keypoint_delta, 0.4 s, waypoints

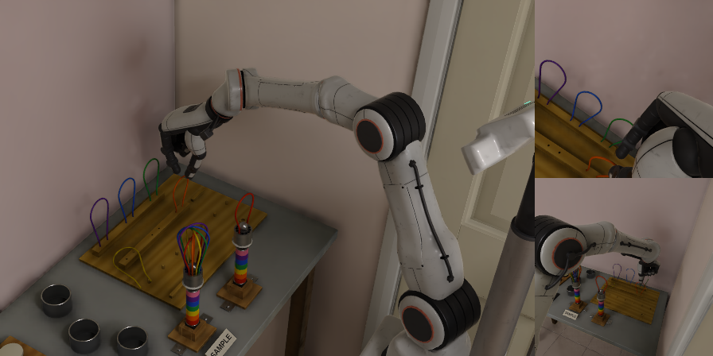R -117 1253 1571, 0 100 0, -87 0 50, 2, tips 21 49 176, 22 84 179, 9 61 105, -14 57 94, -31 55 85. Base. Camera 1395, 4 63 78, 100 -6 0

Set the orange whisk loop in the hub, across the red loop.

R496515498496499502504499498t500503500i500495499m500500499l501500500 B500500500
